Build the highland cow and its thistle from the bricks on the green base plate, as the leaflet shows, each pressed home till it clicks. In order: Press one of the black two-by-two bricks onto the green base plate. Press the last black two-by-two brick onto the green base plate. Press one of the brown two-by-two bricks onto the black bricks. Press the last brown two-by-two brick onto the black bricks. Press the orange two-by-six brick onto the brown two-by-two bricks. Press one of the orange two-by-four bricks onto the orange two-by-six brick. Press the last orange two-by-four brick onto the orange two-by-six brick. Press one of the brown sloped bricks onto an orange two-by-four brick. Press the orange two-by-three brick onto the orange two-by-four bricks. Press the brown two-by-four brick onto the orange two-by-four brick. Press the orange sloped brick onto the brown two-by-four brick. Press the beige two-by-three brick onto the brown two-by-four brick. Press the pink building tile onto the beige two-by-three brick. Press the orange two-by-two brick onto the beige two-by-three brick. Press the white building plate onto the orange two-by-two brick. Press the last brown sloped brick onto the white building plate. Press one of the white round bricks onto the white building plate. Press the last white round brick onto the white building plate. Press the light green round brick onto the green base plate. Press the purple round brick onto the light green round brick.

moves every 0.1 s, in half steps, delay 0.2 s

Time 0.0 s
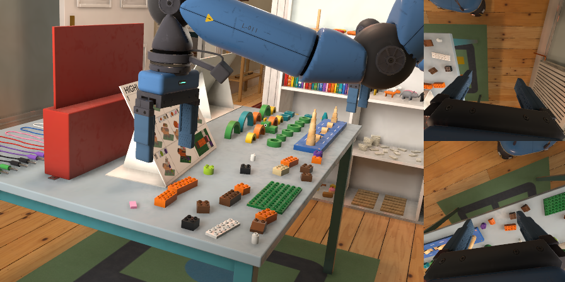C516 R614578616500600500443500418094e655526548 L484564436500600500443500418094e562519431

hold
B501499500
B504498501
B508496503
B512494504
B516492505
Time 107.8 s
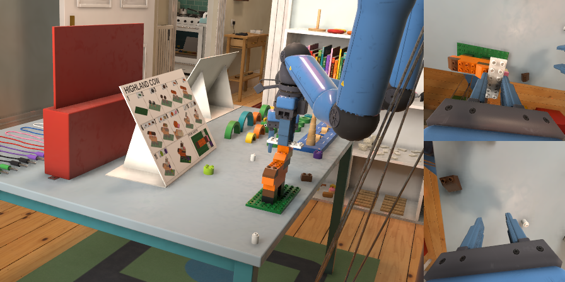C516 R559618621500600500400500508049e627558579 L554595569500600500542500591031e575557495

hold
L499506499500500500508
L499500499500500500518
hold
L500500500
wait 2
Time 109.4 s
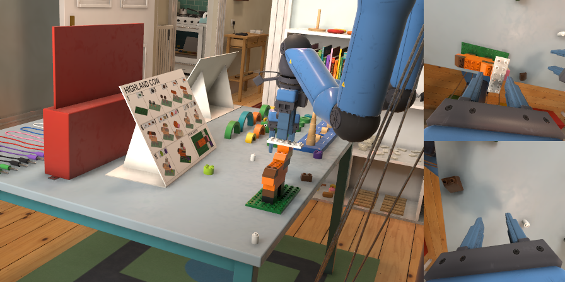C516 R560618620500600500400500508049e628558579 L552588566499600504535497594049e575557493

R558480427 L451538394492452497500
R562490420 L450546397492452497500
R555514432 L450548400496452498500
R538538452 L452548401497452500500
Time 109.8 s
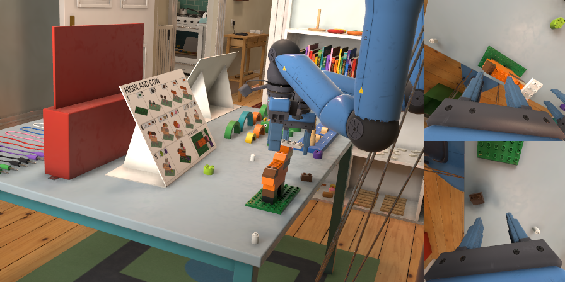C516 R571614606500600500400500508052e641557573 L542593544500600501502499600049e580558480

R520542474 L453546408499456501500
R506532492 L459542421499462501500
R500518500 L472538447499472501500
L487532474499482501500
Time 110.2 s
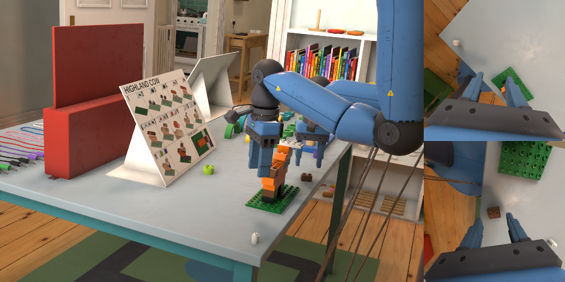C516 R578620597500600500400500508052e653554570 L532603524501600501468499595049e590556473

L496518490499490501500
hold
L500500500
hold
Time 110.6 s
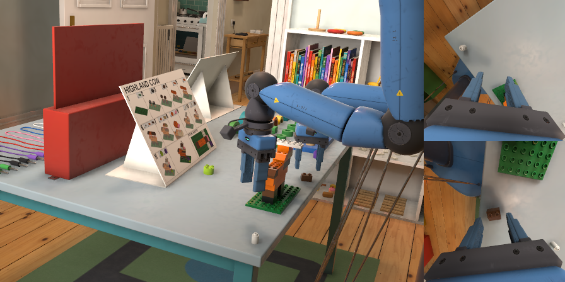C516 R578622597500600500400500508052e652554570 L529608519500600500457500590049e594556472

R499502499
R500518500
R500532500
R500534500
R501526499
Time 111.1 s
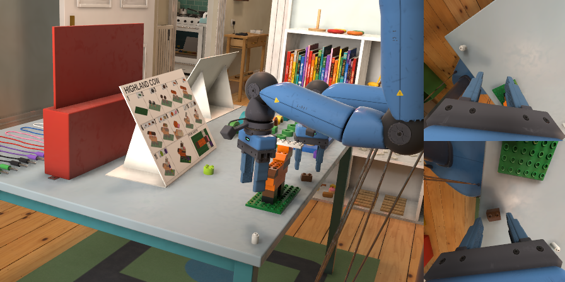C516 R578624597500600500400500508052e652554570 L529608519500600500457500590049e594556472

R501514499
R500504500
hold
R500498500500502500460
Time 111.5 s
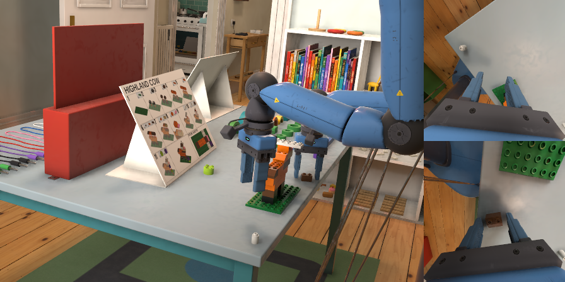C516 R578629597500600500400500508052e652554571 L529608519500600500457500590049e594556472

R500498500500500500460
R500500500500500500460
hold
R500500500500500500460
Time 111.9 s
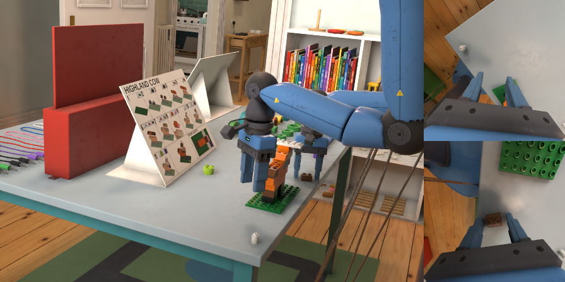C516 R578629597500600500400500509052e651554571 L529608519500600500457500590049e594556472

R500500500500500500467
hold
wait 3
R500496500 L500502500
R500490500e501490499 Le500490500
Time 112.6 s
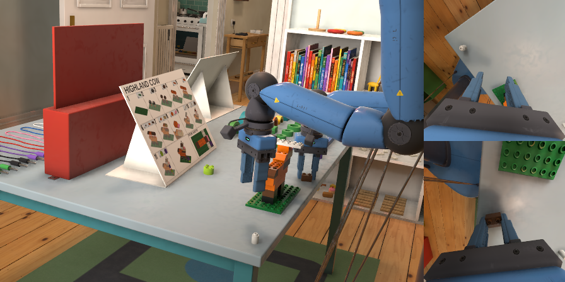C516 R578629597500600500400500509031e651554571 L529608519500600500457500590049e594556472

R500480500e500480500 Le500480500
R500474500e500472500 Le501472499
R500470500e500468500 Le501468499
R501468499e500468500 Le500468500
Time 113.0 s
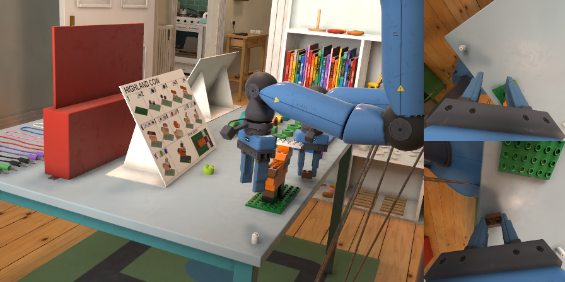C516 R578626597500600500400500509031e651552571 L529609519500600500457500590049e594554472

R500472500e500472500 L500498500e500472500
R500480500e500478500 Le500478500
R500488500
hold
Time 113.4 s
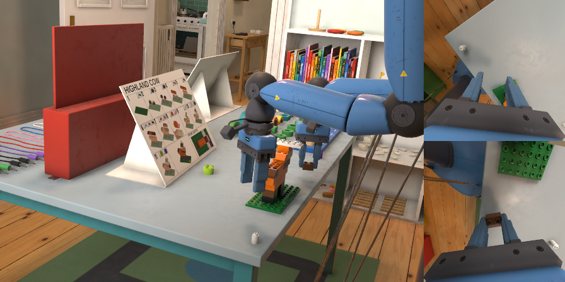C516 R578620597500600500400500509031e651545571 L529608519500600500457500590049e594547472

hold
hold
R500498500 L500500497500500500487
R500484500500502500500 L501504486
R496464496500506500500 L502510466
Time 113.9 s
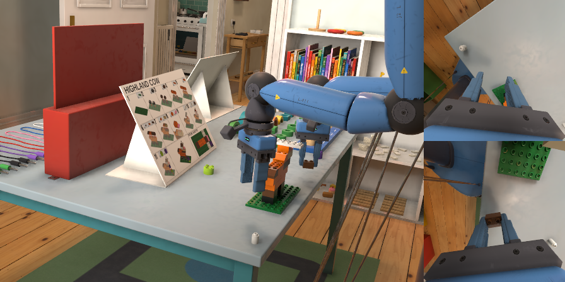C516 R578619597500600500400500509031e651544571 L529608519500600500457500590049e594546472

R483442478500512500500 L503520438
R465426458500516500500 L505530412
R451416442500518500500 L505536404
R444414432499520499500 L505538410
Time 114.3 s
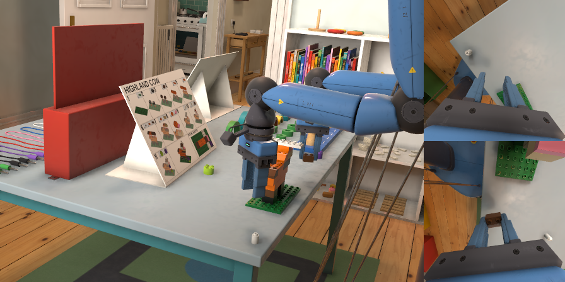C516 R576612595500600500401500514031e652544572 L529611511501600500457500590036e598545472

R439414429497522500500 L503538438
R437422430497522500500 L500532470
R441448432499520499500 L499518490
R448478436499518499500
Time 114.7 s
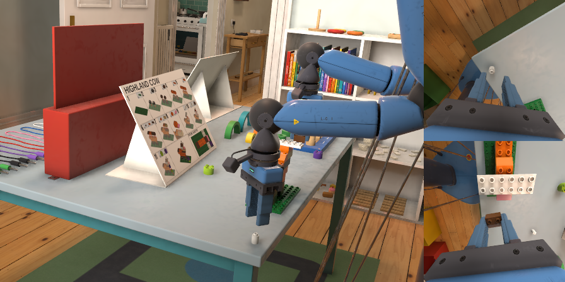C516 R565593581500600501404499529031e644546579 L531619493501600501457499590036e607543478

R467508460499512501500
R488526487499506501500
R500522500
hold
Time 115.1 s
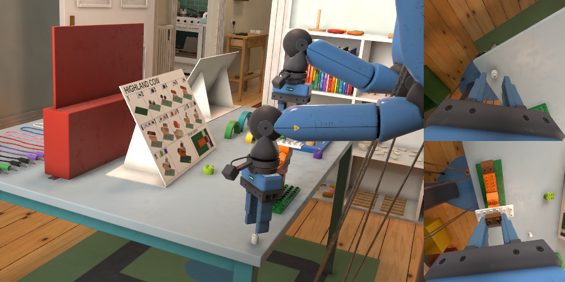C516 R554587569500600500409500540031e631548580 L530622492500600500457500590036e607543478

R501500501500500500500
hold
R499500499
R497504500
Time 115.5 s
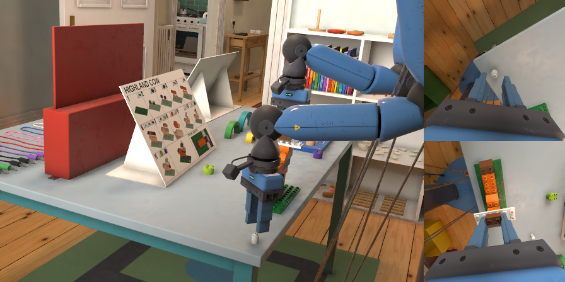C516 R554590569500600500409500542031e632548580 L531621492500600500457500590036e607543478

R499506501
R501506501
R501506501
R500508500 L500500500
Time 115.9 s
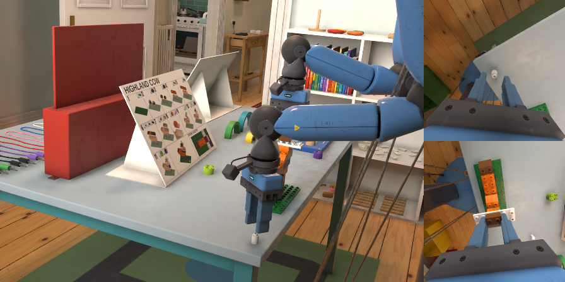C516 R554591569500600500409500542031e632548580 L531621492500600500457500590036e607543478

R500508500
R500512500
R500518500
hold
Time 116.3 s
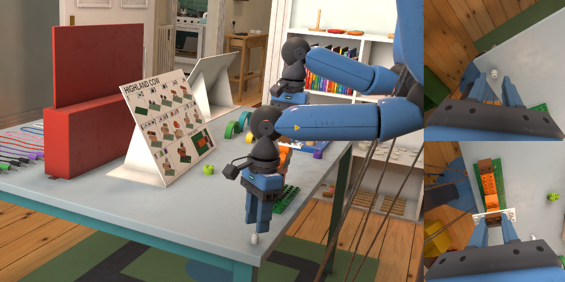C516 R554592569500600500409500542031e632548580 L531621492500600500457500590036e607543478

hold
R500506500500500500508
R500500500500500500518
hold
